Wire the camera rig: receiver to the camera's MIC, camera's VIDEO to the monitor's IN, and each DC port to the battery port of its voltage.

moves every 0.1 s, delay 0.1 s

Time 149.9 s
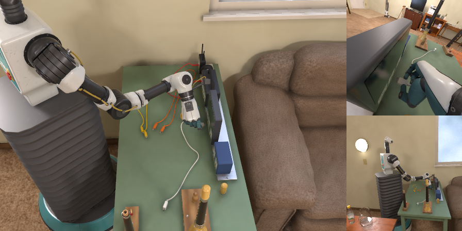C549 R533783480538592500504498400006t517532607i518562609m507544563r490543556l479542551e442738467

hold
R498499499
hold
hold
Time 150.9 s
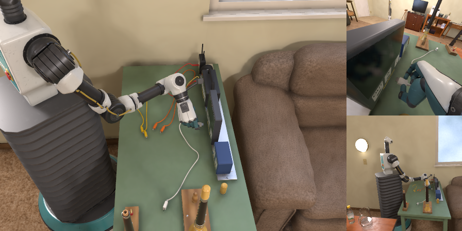C549 R533782480543590500507496400006t517532607i518562609m507544563r490543556l479542551e440739466

R510495502498497498500
R508496502
R505497501
R503498500
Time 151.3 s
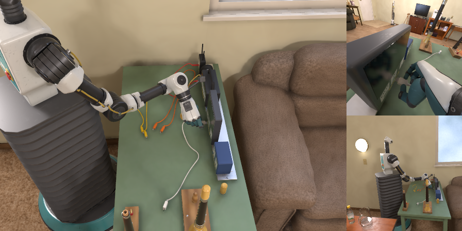C549 R537781480545589499510494401006t517532607i518562609m507544563r490543556l479542551e443738467

hold
R499498501
hold
hold
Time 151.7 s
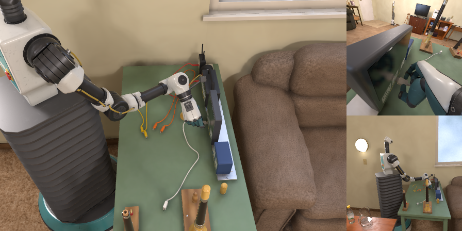C549 R537781481545589499510494401006t517532607i518562609m507544563r490543556l479542551e443738467

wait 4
R498497500
hold
hold
hold
R500499500
hold
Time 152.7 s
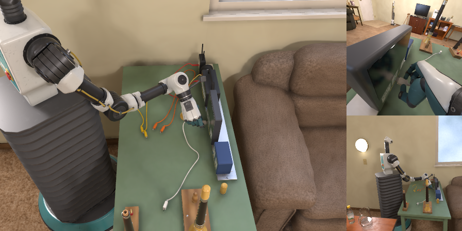C549 R537781481545589499510494401006t517532607i518562609m507544563r490543556l479542551e443738467

R501498500
hold
R501498500
hold
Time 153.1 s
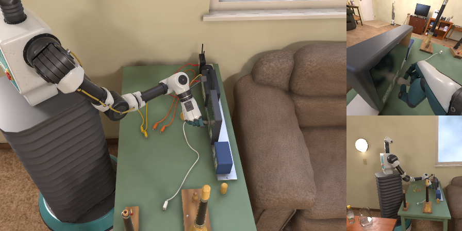C549 R538781481545589499510494401006t517532607i518562609m507544563r490543556l479542551e444737468

R501498500
hold
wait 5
R501498500
R503498501
